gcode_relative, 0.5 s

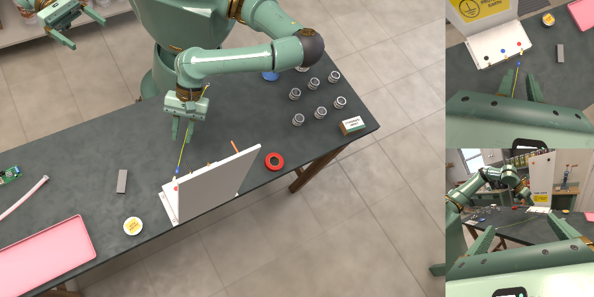R 440 -155 206, 28 96 -7, 96 -27 10, 110. L 611 186 122, 56 7 -82, 12 -99 -1, 28. Camera 1004 324 1008, -41 -2 -91, -30 95 11

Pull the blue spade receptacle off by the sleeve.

T2 G91 G1 X-1.0 Y0.0 Z1.9 A0.0 B-0.6 C-0.3 S27.6
